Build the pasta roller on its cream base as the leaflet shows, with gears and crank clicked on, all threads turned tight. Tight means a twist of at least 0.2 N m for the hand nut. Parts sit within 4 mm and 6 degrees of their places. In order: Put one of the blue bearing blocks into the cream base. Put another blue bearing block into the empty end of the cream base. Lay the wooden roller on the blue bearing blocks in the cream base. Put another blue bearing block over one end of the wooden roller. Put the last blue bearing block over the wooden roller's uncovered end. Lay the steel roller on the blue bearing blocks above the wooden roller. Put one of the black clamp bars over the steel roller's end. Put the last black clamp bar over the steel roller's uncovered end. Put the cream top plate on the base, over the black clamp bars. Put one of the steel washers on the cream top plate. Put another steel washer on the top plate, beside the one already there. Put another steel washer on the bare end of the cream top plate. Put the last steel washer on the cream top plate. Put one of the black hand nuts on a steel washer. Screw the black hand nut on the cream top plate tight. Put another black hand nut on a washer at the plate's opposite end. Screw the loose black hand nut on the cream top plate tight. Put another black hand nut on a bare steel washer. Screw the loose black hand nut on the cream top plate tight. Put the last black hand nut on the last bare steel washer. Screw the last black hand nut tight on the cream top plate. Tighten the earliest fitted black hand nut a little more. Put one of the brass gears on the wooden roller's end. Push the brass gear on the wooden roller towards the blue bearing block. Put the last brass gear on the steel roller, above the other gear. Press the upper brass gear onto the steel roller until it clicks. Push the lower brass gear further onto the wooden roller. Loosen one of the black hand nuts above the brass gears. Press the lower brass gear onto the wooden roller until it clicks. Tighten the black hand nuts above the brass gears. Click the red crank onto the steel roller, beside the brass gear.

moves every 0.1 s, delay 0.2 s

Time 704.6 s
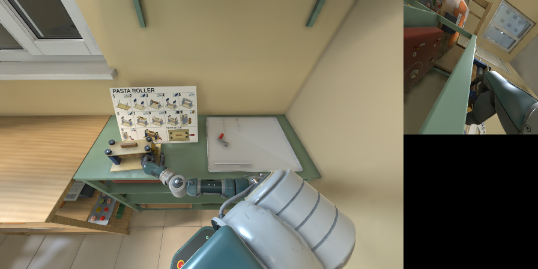C551 R438647334474516595404488476050t515503624i516593625m506544574r490540566l479539560e556631289 E461550

R503495504
R503495505
Ri500494501
hold
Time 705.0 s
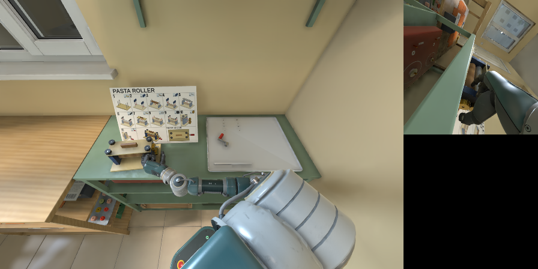C551 R439645335474516595404488475049t515503624i515590625m506544574r490540566l479539560e557630290 E461550

hold
hold
R501501504500503499500
R501502507500504499500i502494501
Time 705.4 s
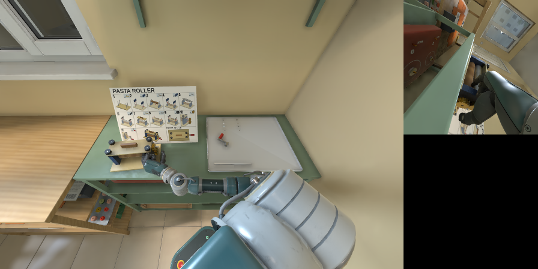C551 R439645335474516595404488476049t515503624i514590625m506544574r490540566l479539560e557630290 E461550

R500502509500505500500
R501504510i503493501
R501504509500504498500i504492501
Ri505492501
